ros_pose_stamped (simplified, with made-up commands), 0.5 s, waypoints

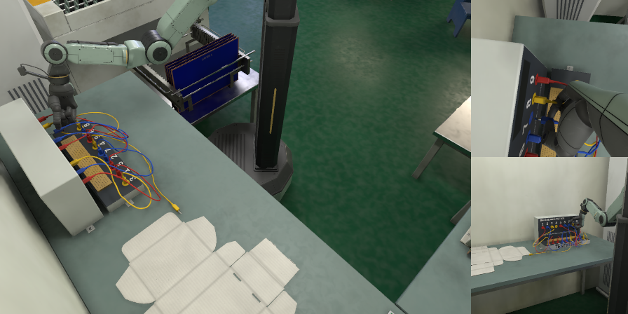R 654 461 911, -13 86 -49, 24 -46 -86, 0, tips 22 43 129, 24 69 132, 8 54 76, -13 52 67. Base. Camera 28 1259 1761, 1 -63 -78, -100 -2 0
pose: {position: {x: 0.6544, y: 0.4612, z: 0.9106}, orientation: {x: -0.854, y: -0.136, z: -0.002, w: 0.503}}
gripper: {position: 0.0000}
thumb: {thumb_x: 0.0216, thumb_y: 0.0433, thumb_z: 0.1287}
index: {index_x: 0.0244, index_y: 0.0694, index_z: 0.1320}
middle: {middle_x: 0.0083, middle_y: 0.0536, middle_z: 0.0760}
ring: {ring_x: -0.0134, ring_y: 0.0517, ring_z: 0.0669}
base: {forward: 0.0000, left: 0.0000, turn_left: 0.000}

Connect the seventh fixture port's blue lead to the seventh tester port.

pose: {position: {x: 0.6610, y: 0.4678, z: 0.9112}, orientation: {x: -0.854, y: -0.137, z: 0.000, w: 0.502}}
thumb: {thumb_x: 0.0270, thumb_y: 0.0722, thumb_z: 0.1092}
index: {index_x: 0.0311, index_y: 0.0392, index_z: 0.1090}
middle: {middle_x: 0.0083, middle_y: 0.0537, middle_z: 0.0759}
ring: {ring_x: -0.0134, ring_y: 0.0517, ring_z: 0.0668}
base: {forward: 0.0002, left: 0.0000, turn_left: 0.000}
